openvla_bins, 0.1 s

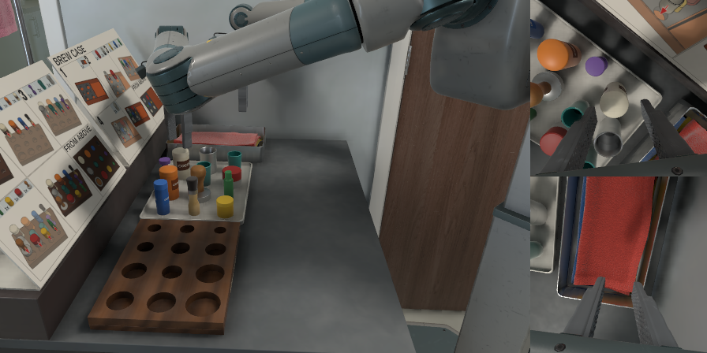R -68 -221 1364, -2 89 45, 3 -45 89, 39. L -232 -101 1187, -2 89 46, -69 -35 64, 63. Base. Camera 571, 1 -89 -46

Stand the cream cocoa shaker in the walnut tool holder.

128 128 128 128 128 128 77 129 129 127 128 128 128 125 128 128 128
